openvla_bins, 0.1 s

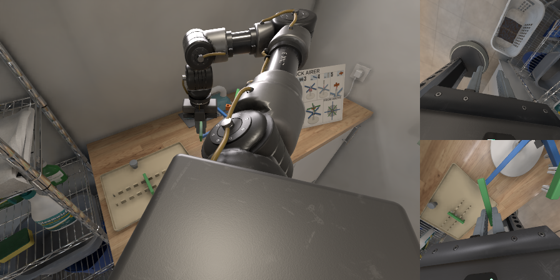R -33 -38 707, 0 70 72, 100 0 0, 11. L -361 542 310, 0 70 72, -70 -51 50, 32. Head -74 46. Camera 1624, 0 -70 -72

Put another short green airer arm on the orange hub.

140 112 121 128 156 158 0 128 128 128 128 128 128 74 128 128
